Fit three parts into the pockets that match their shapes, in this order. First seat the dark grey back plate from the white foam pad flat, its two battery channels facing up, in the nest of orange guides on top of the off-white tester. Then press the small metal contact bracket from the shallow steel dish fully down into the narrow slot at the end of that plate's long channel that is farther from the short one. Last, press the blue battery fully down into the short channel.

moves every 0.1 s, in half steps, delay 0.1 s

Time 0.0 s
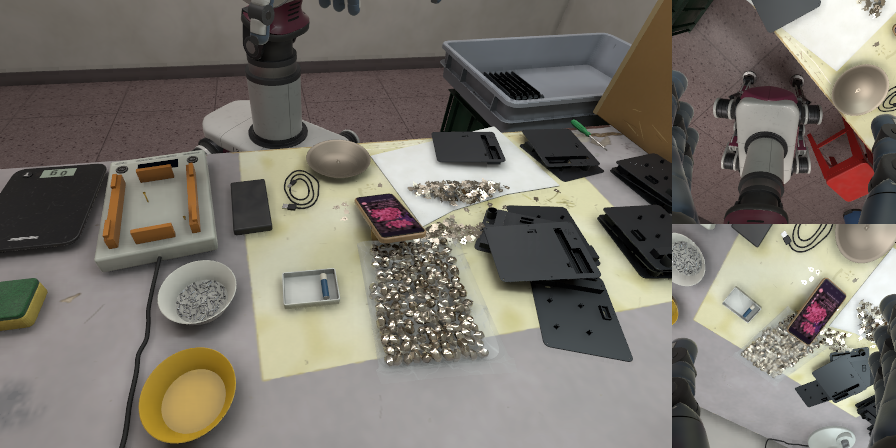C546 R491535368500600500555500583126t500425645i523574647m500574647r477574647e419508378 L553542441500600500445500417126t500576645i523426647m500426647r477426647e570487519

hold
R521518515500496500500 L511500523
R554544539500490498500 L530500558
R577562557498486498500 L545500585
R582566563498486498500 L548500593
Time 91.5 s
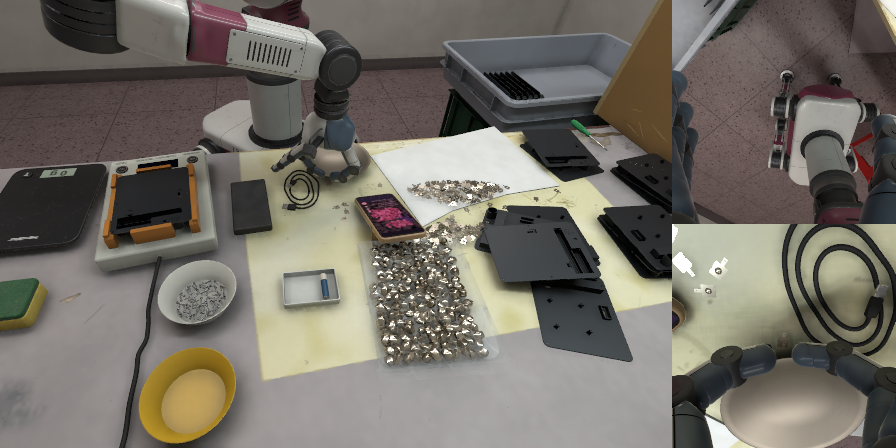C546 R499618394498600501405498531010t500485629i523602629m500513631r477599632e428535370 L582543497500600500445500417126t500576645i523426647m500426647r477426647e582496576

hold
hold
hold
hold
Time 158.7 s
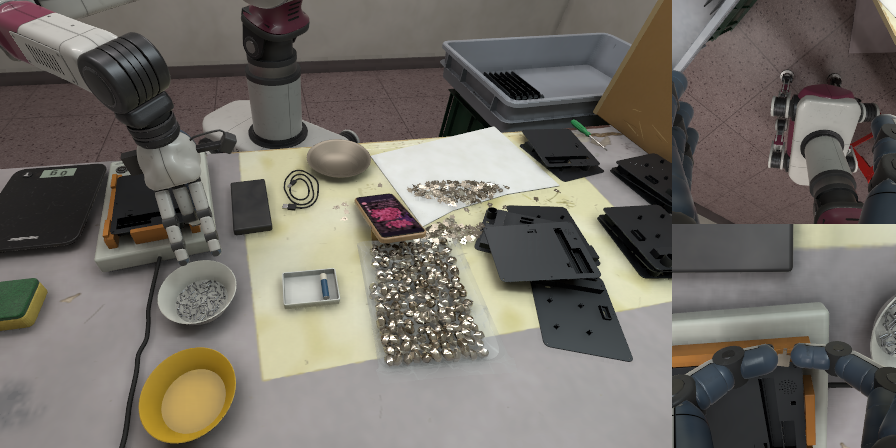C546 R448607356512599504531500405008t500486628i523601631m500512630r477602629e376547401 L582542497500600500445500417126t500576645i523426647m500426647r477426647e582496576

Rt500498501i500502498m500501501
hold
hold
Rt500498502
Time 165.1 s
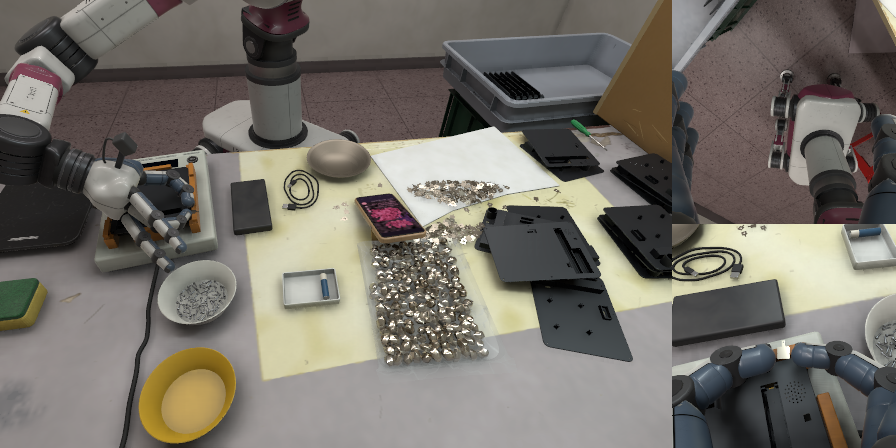C546 R445606356584552511513500401010t500485629i523601631m500513631r477602629e371574425 L582542497500600500445500417126t500576645i523426647m500426647r477426647e582496576

hold
hold
hold
hold
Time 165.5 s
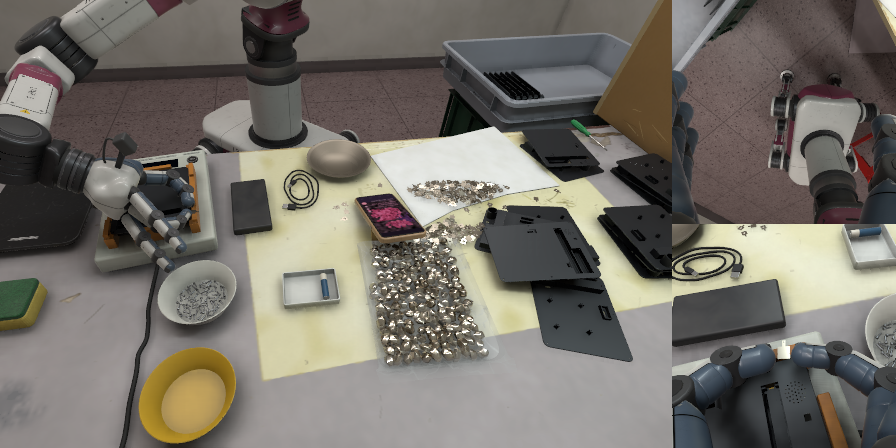C546 R445606356584553511513500401010t500485629i523601631m500513631r477602629e371574425 L582543497500600500445500417126t500576645i523426647m500426647r477426647e582496576

hold
hold
hold
hold
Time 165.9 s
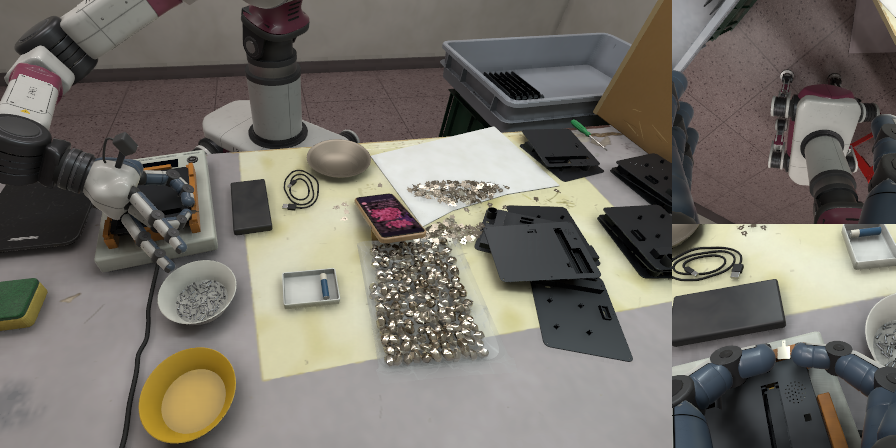C546 R445606356584553511513500401010t500485629i523601631m500513631r477602629e371574425 L582543497500600500445500417126t500576645i523426647m500426647r477426647e582496576

hold
hold
hold
hold
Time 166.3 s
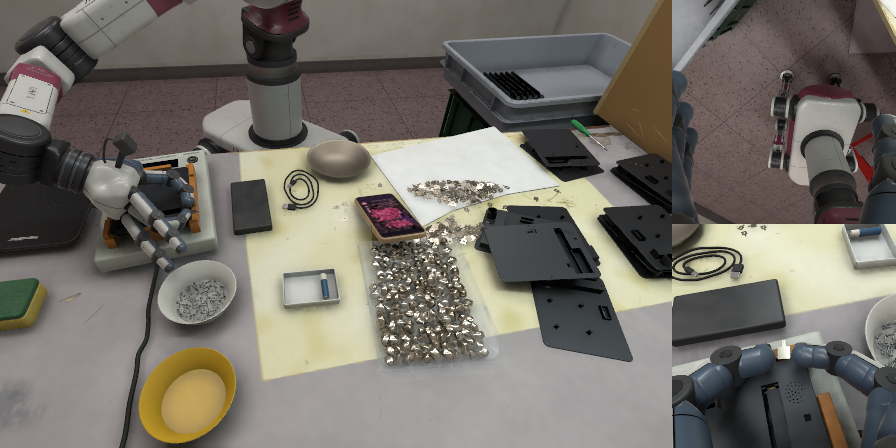C546 R445606356584553511513500401010t500485629i523601631m500513631r477602629e371574425 L582543497500600500445500417126t500576645i523426647m500426647r477426647e582496576

hold
hold
hold
hold
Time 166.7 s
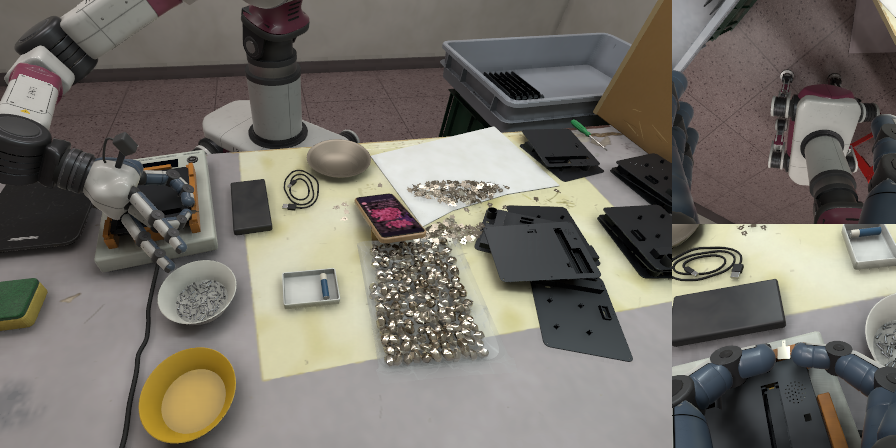C546 R445606356584553511513500401010t500485629i523601631m500513631r477602629e371574425 L582543497500600500445500417126t500576645i523426647m500426647r477426647e582496576

hold
hold
hold
hold
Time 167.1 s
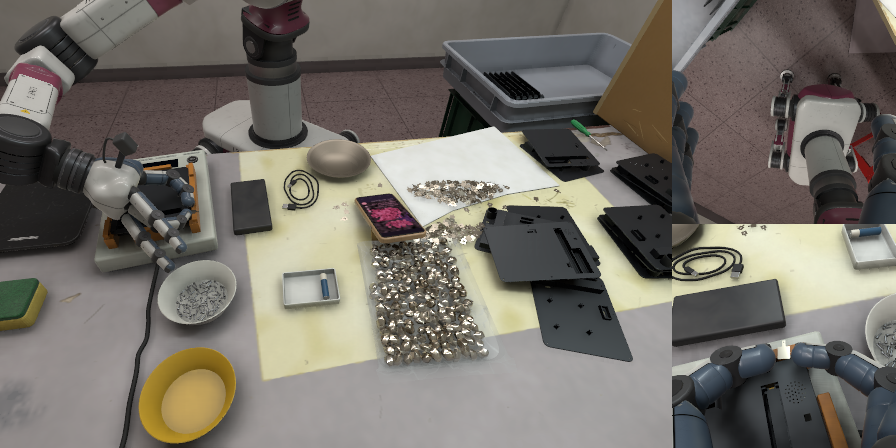C546 R445606356584553511513500401010t500485629i523601631m500513631r477602629e371574425 L582543497500600500445500417126t500576645i523426647m500426647r477426647e582496576

hold
hold
hold
hold
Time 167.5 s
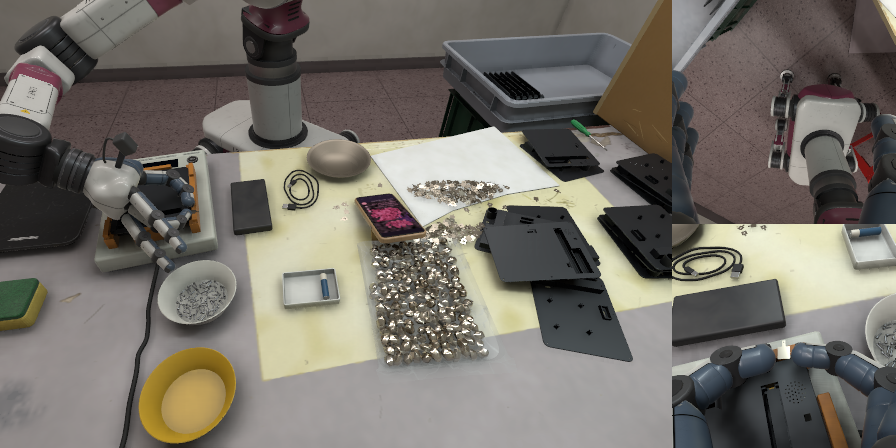C546 R445606356584553511513500401010t500485629i523601631m500513631r477602629e371574425 L582543497500600500445500417126t500576645i523426647m500426647r477426647e582496576

hold
hold
hold
hold
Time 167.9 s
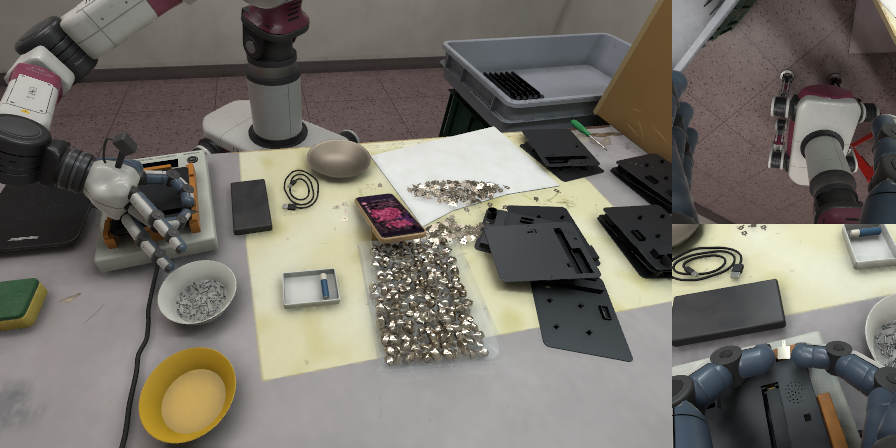C546 R445606356584553511513500401010t500485629i523601631m500513631r477602629e371574425 L582543497500600500445500417126t500576645i523426647m500426647r477426647e582496576

hold
hold
hold
hold
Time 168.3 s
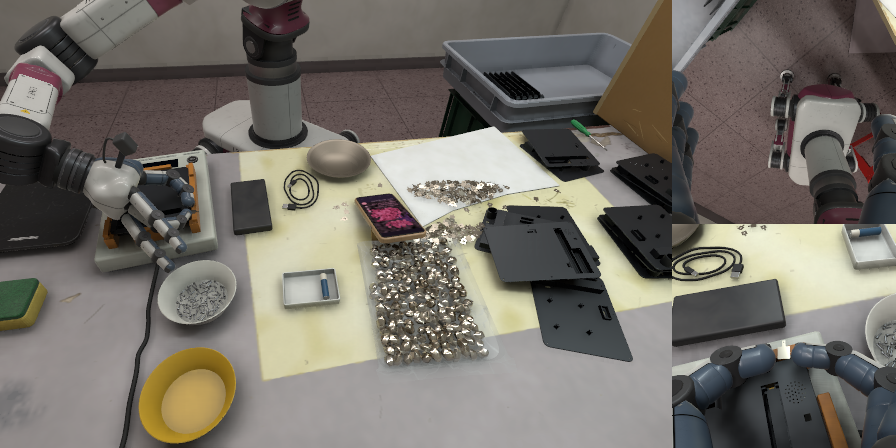C546 R445606356584553511513500401010t500485629i523601631m500513631r477602629e371574425 L582543497500600500445500417126t500576645i523426647m500426647r477426647e582496576

hold
hold
hold
hold
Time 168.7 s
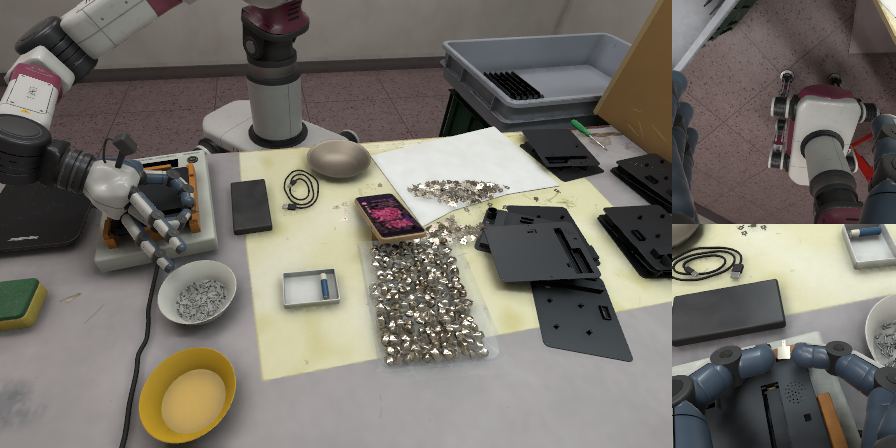C546 R445606356584553511513500401010t500485629i523601631m500513631r477602629e371574425 L582543497500600500445500417126t500576645i523426647m500426647r477426647e582496576

hold
hold
hold
hold
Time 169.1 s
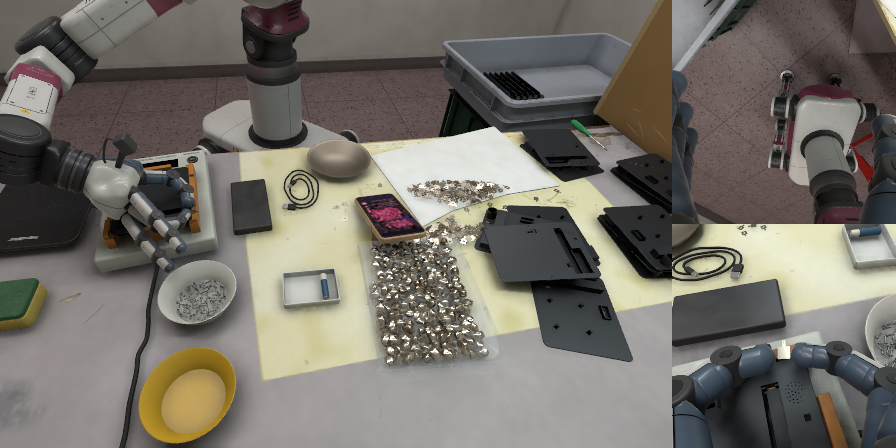C546 R445606356584553511513500401010t500485629i523601631m500513631r477602629e371574425 L582543497500600500445500417126t500576645i523426647m500426647r477426647e582496576

hold
hold
hold
hold
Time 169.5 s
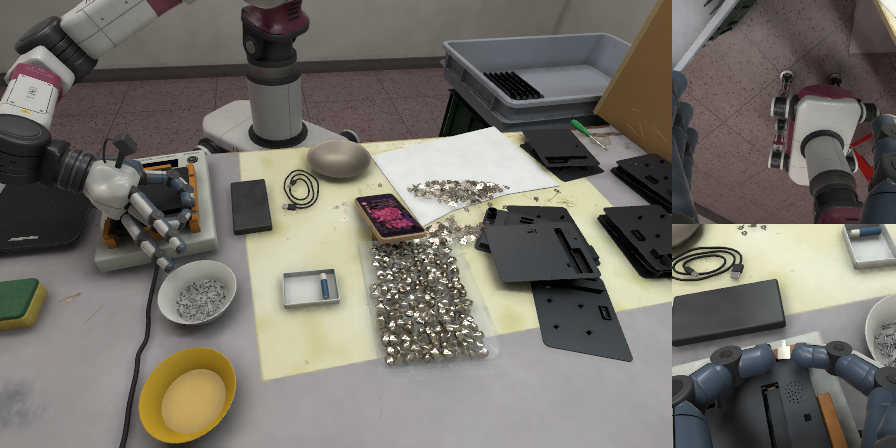C546 R445606356584553511513500401010t500485629i523601631m500513631r477602629e371574425 L582543497500600500445500417126t500576645i523426647m500426647r477426647e582496576

hold
hold
hold
hold
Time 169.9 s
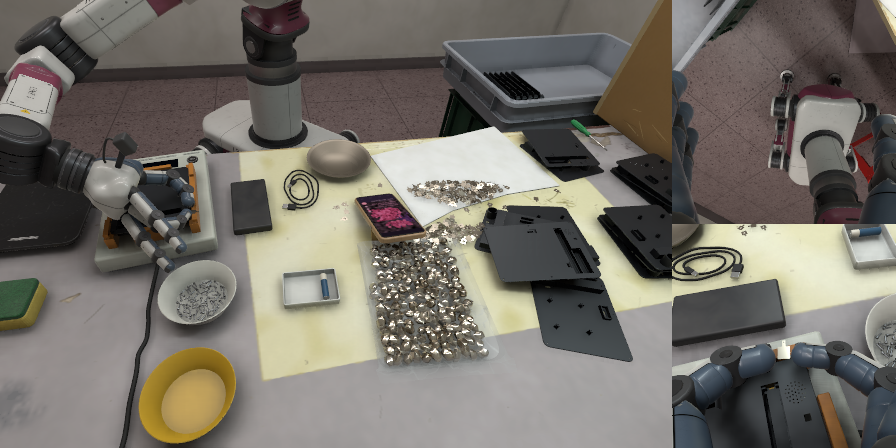C546 R445606356584553511513500401010t500485629i523601631m500513631r477602629e371574425 L582543497500600500445500417126t500576645i523426647m500426647r477426647e582496576

hold
hold
hold
hold
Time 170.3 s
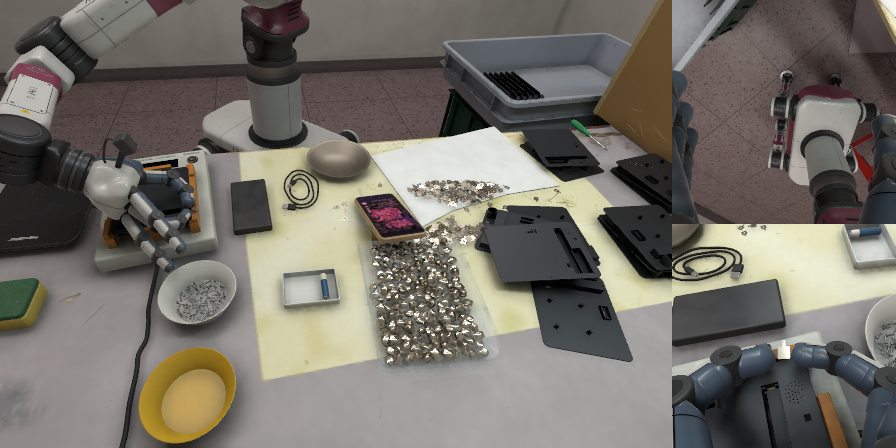C546 R445606356584553511513500401010t500485629i523601631m500513631r477602629e371574425 L582543497500600500445500417126t500576645i523426647m500426647r477426647e582496576

R502502500504504500500
R504502500506506500500
R504502500506504500500
R502502498504504500500
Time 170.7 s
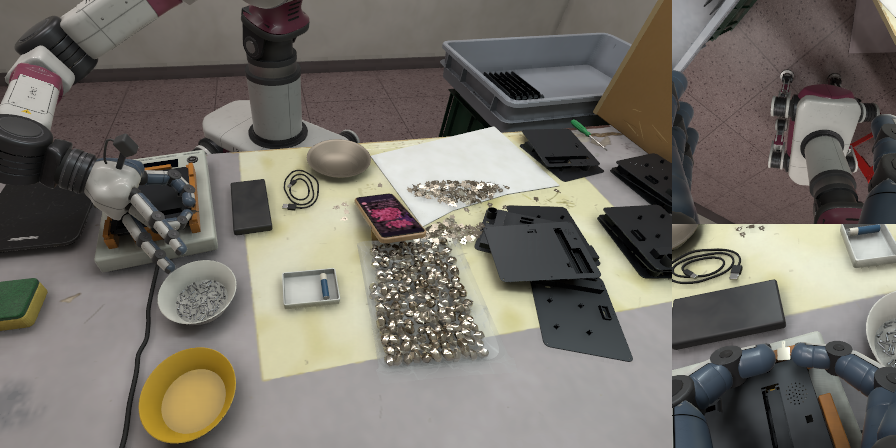C546 R446606356584553510510503401010t500485629i523601631m500513631r477602629e371574425 L582543497500600500445500417126t500576645i523426647m500426647r477426647e582496576

R500504498
hold
hold
Rt500501500m500501500
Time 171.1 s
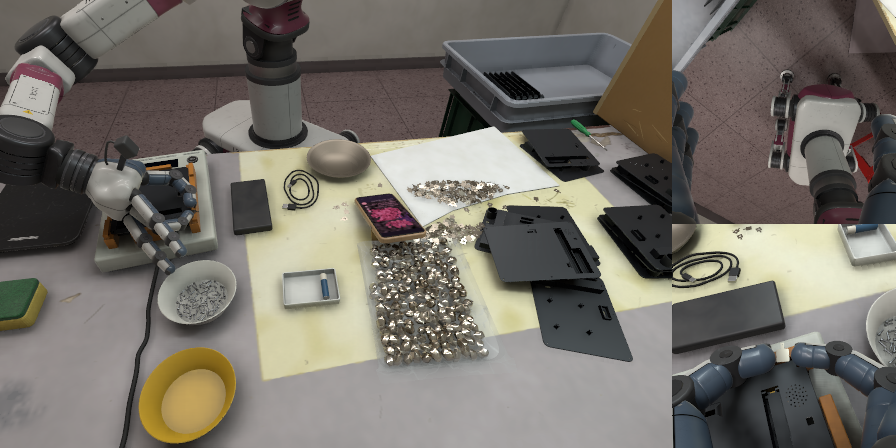C546 R446606356585552510509504400010t500485629i523601631m500513631r477602629e371574425 L582543497500600500445500417126t500576645i523426647m500426647r477426647e582496576

hold
hold
hold
hold
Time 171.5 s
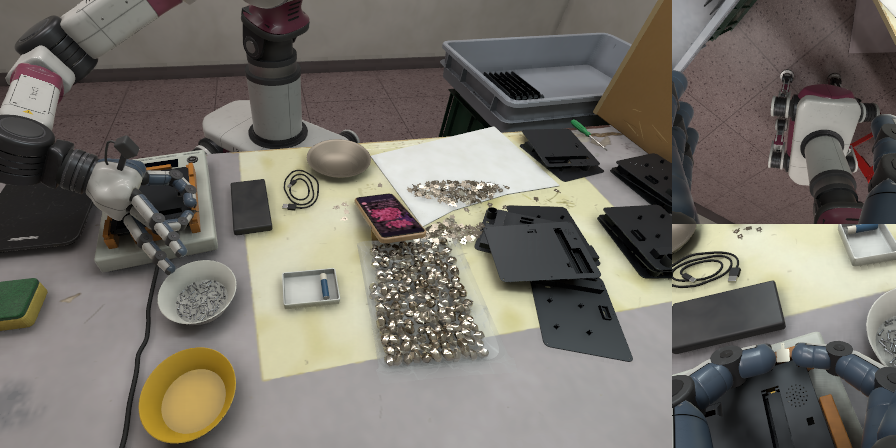C546 R446606356585552510509504400010t500485629i523601631m500513631r477602629e371574425 L582543497500600500445500417126t500576645i523426647m500426647r477426647e582496576

hold
hold
hold
hold
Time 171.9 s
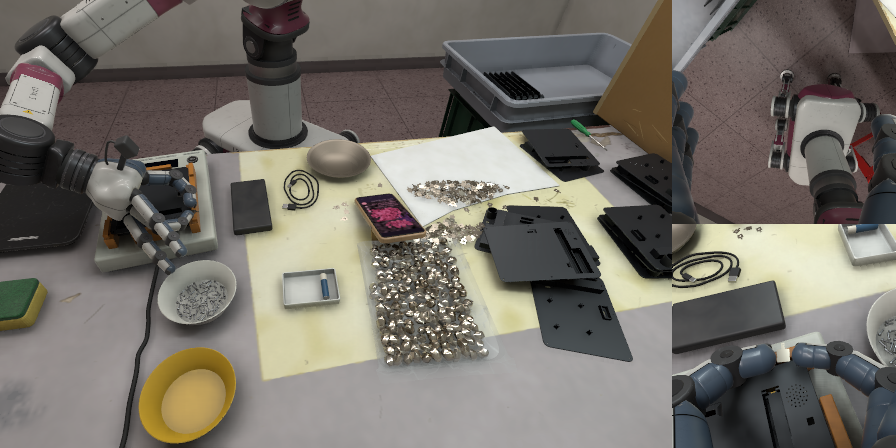C546 R446606356585552510509504400010t500485629i523601631m500513631r477602629e371574425 L582543497500600500445500417126t500576645i523426647m500426647r477426647e582496576

hold
hold
hold
hold
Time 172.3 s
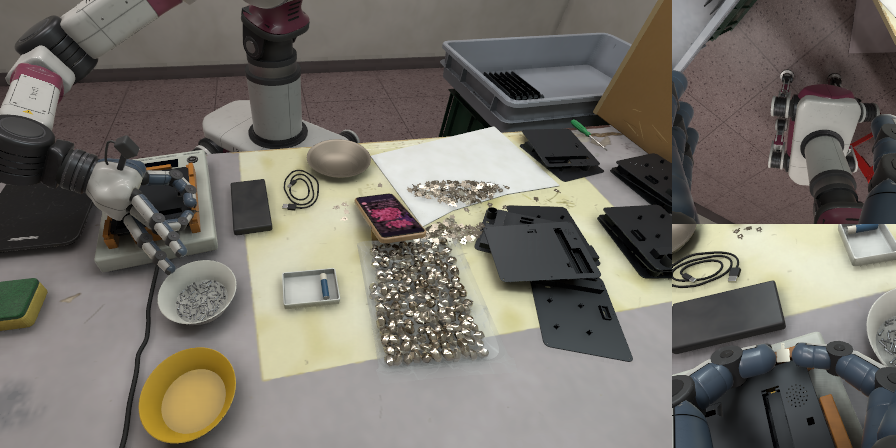C546 R446606356585552510509504400010t500485629i523601631m500513631r477602629e371574425 L582543497500600500445500417126t500576645i523426647m500426647r477426647e582496576

hold
hold
hold
hold
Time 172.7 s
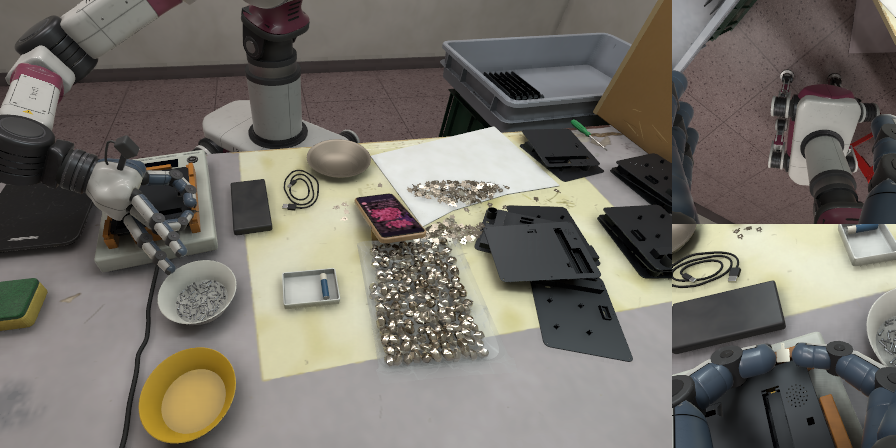C546 R446606356585552510509504400010t500485629i523601631m500513631r477602629e371574425 L582543497500600500445500417126t500576645i523426647m500426647r477426647e582496576

hold
hold
hold
hold
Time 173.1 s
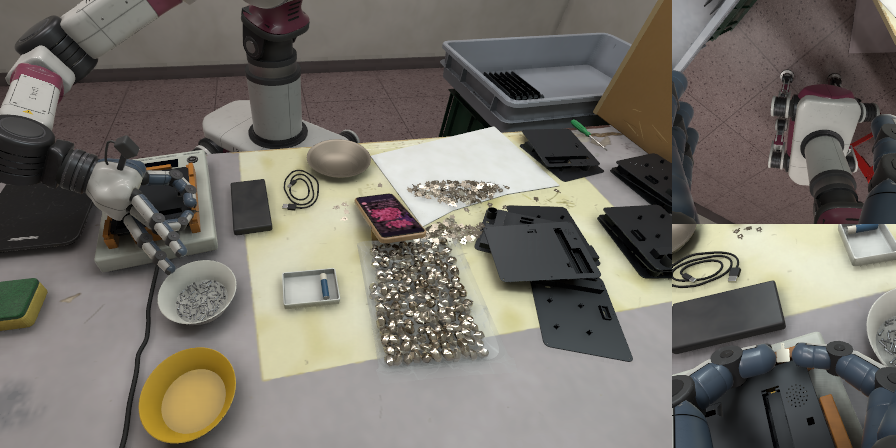C546 R446606356585552510509504400010t500485629i523601631m500513631r477602629e371574425 L582543497500600500445500417126t500576645i523426647m500426647r477426647e582496576

hold
hold
hold
hold
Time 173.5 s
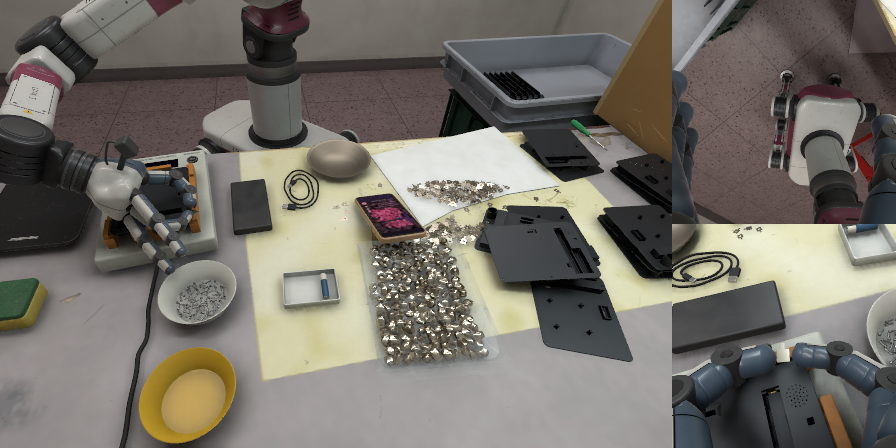C546 R446606356585552510509504400010t500485629i523601631m500513631r477602629e371574425 L582543497500600500445500417126t500576645i523426647m500426647r477426647e582496576

hold
hold
hold
hold
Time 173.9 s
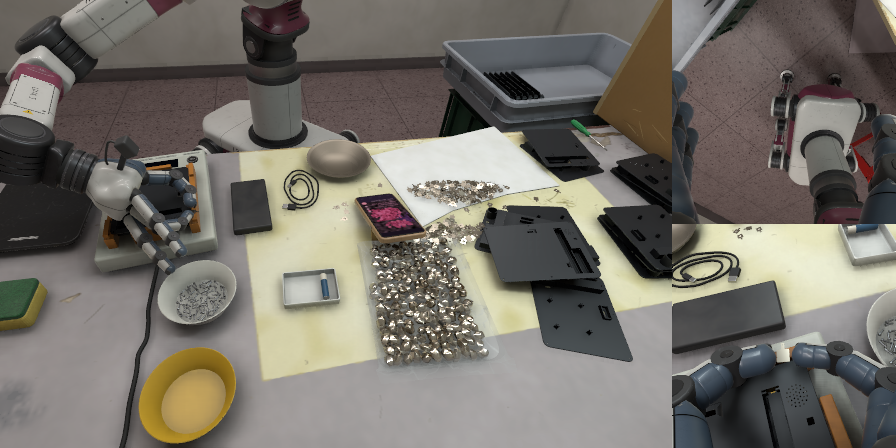C546 R446606356585552510509504400010t500485629i523601631m500513631r477602629e371574425 L582543497500600500445500417126t500576645i523426647m500426647r477426647e582496576

hold
hold
hold
hold
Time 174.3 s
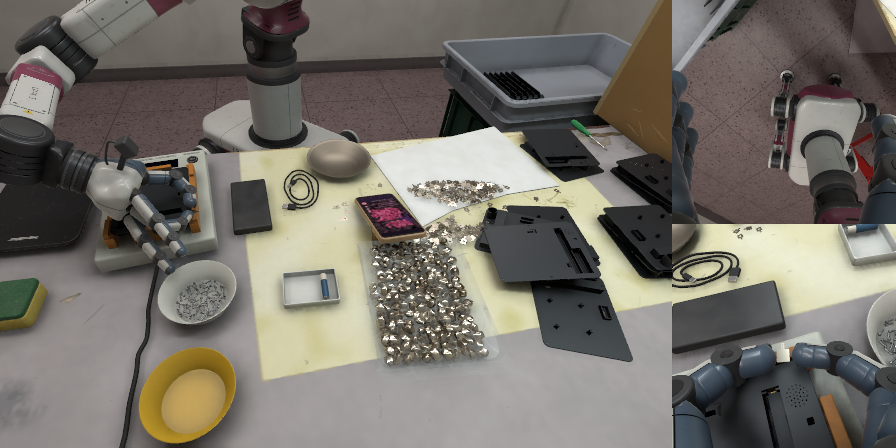C546 R446606356585552510509504400010t500485629i523601631m500513631r477602629e371574425 L582543497500600500445500417126t500576645i523426647m500426647r477426647e582496576

hold
hold
hold
hold
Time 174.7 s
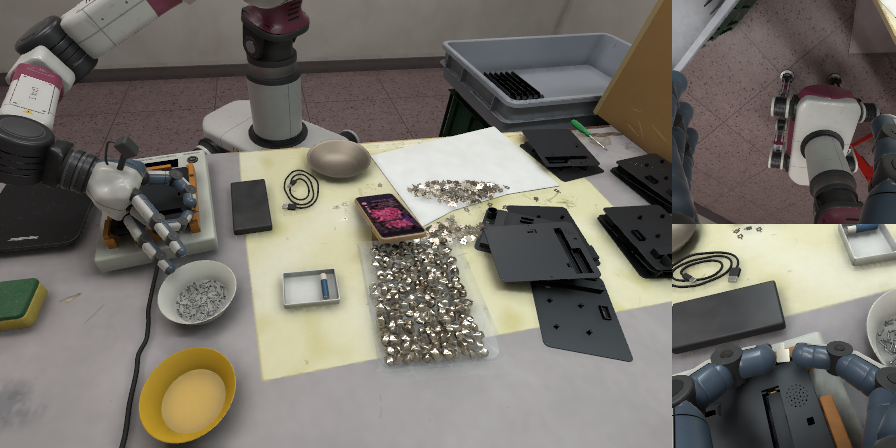C546 R446606356585552510509504400010t500485629i523601631m500513631r477602629e371574425 L582543497500600500445500417126t500576645i523426647m500426647r477426647e582496576

hold
hold
hold
hold
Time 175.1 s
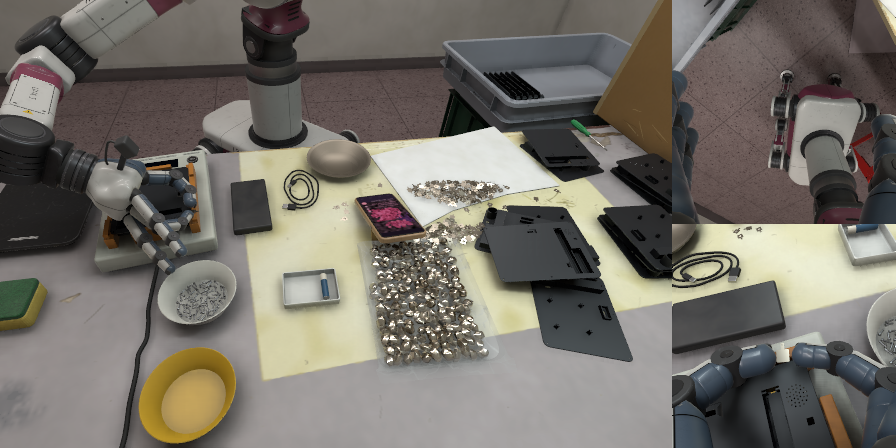C546 R446606356585552510509504400010t500485629i523601631m500513631r477602629e371574425 L582543497500600500445500417126t500576645i523426647m500426647r477426647e582496576

Rt500505500i500502498m500495500
hold
Rm500495500
Rt500505500m500495500
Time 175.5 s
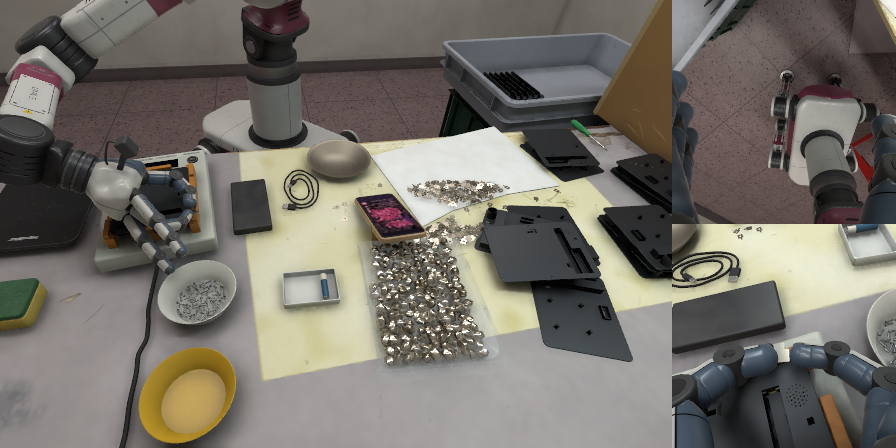C546 R446606356585552510509504401004t500488629i523600631m500509631r477602629e371574425 L582542497500600500445500417126t500576645i523426647m500426647r477426647e582496576

Rt500502500m500498500
Rt500501499i500501499m500497498r500498502
Rt500501498i500499500r500497503
Ri500499501r500496504
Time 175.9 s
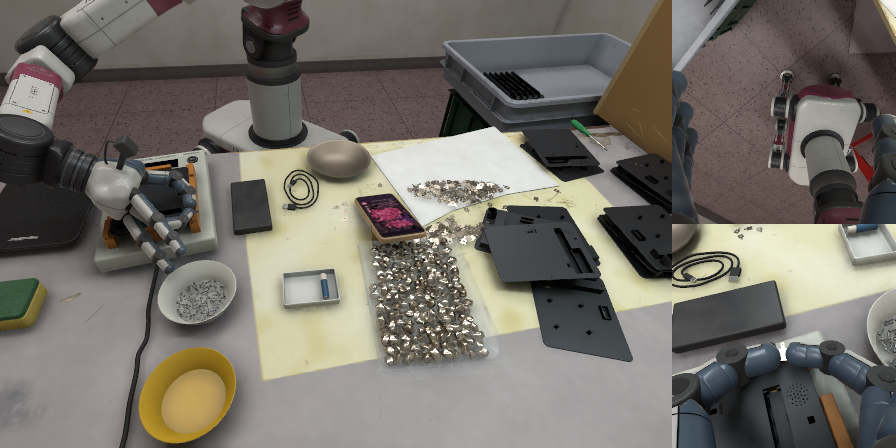C546 R446606356585552510509504400003t500488629i523599633m500508631r477601630e371574425 L582543497500600500445500417126t500576645i523426647m500426647r477426647e582496576

Ri500499500r500495504
Ri500501499r500495504
hold
Ri500496503r500497502
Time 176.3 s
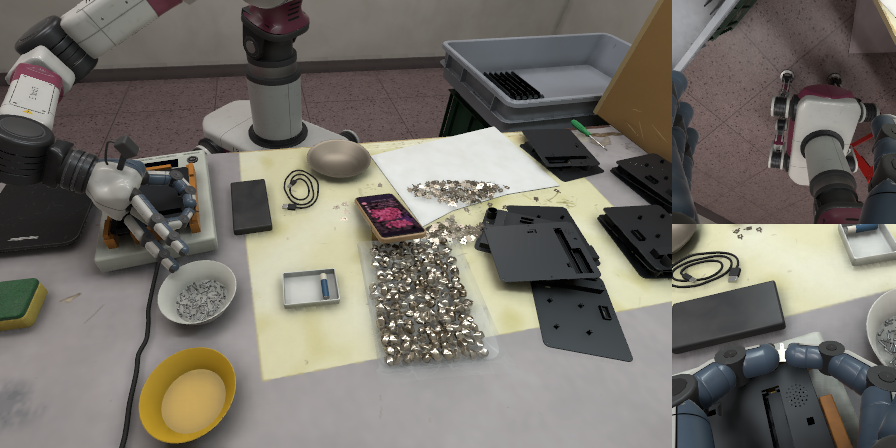C546 R446606356585552510509504400003t500488629i523597634m500508631r477596634e371574425 L582543497500600500445500417126t500576645i523426647m500426647r477426647e582496576

hold
hold
hold
hold
